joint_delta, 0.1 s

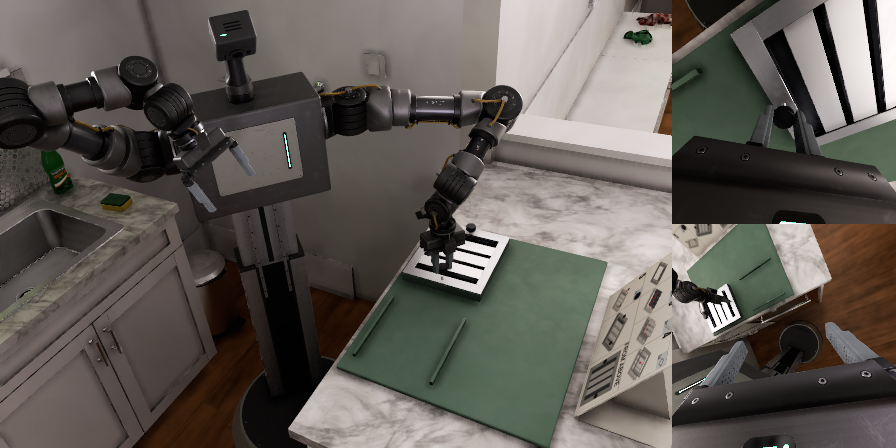R joints 137 32 -76 143 -61 29 13, 312 -83 510, 22 38 -90, 53 -82 -22, 110. L joints 83 76 -119 133 -63 -26 146, 274 427 88, 0 0 -100, -6 100 0, 28. Torso joints 933. Base. Camera 1426 -111 1184, -79 18 -59, 28 95 -10

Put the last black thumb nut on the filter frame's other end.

R500500500500500500500500 L484495497489519491487472 B500500500
